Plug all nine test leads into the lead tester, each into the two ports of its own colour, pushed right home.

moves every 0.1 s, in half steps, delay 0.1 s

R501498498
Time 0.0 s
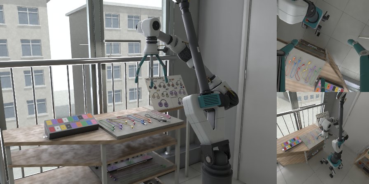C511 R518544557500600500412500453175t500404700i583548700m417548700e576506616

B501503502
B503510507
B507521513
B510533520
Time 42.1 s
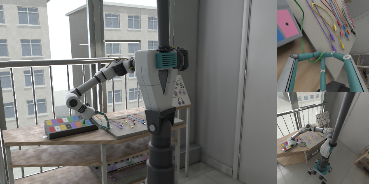C511 R450623605561569539575463445007t500486699i505504698m491506699e473527611

R498512496t500506498i499499499m503494498
R498514496
R499510497503500499500t500504499m503495499
R498508499505500496500t500501500m501498500
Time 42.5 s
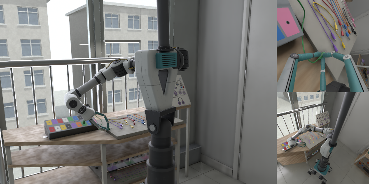C511 R449625604562568539575463445007t500487699i505503698m491506699e473528610

R497510498506500490500t500499500i500500501m499500500
R494514499510500485500t500498500i501501501m498500500
R495516497511500483500t500497500i501501500m497500500
R495514497511500483500m498499500
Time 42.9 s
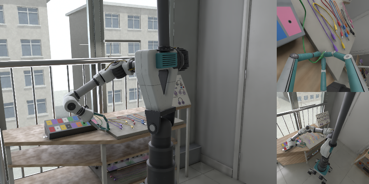C511 R449625604565564541574462444012t500486699i509505699m491508700e471531606

R498512496511500483500t500499500
Rt500502500i496497499m499500500
R500504496i495497499
Ri493496499
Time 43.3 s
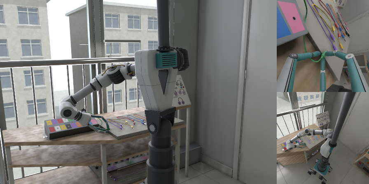C511 R448627604571555544570458442016t500484699i513508699m489507700e468537597

Ri492495498
Ri491495498
Rt500504500i499499500m504497500
Ri501500500
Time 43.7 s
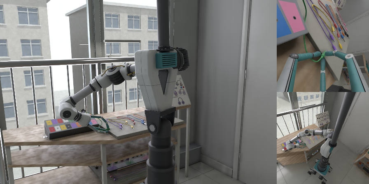C511 R448627604571555545569458441015t500486699i512507699m488507700e468538596

Rt500504500m505497500
Rt500499500m501500500
Rt500504499i493496498m506497498
Rt500508497i488493496m511493495
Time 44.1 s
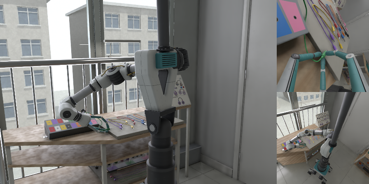C511 R448627604571555545569458442013t500488699i514508699m492505700e468538596

Rt500512496i484491494m514491493
hold
Rm513492494
hold
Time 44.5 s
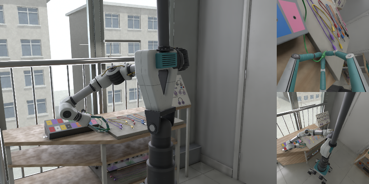C511 R448627604571555545569458441009t500490699i513508699m493504699e468538596

hold
R498486499t500512495i482490493m515491493
R498470499501502506500i481489493m516490493
R493442500502504513500
R490420501501508522500t500507498i487492496m511494496
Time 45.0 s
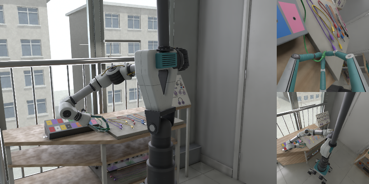C511 R448626604571555545570458441008t500491698i512508699m493504699e468537597

R485410502499510532500
R480408502499514539500m511494495
R475412503499514544500t500508497
R470416503499516544500t500509497i486492495m513493495
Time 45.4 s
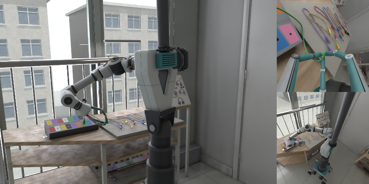C511 R445612605561568541573472437008t500490699i512508700m493504699e472518611

R466420502499516544500i487492495m512494495
R460424503500516545500
R457430504500516545500
R453434504499516547500
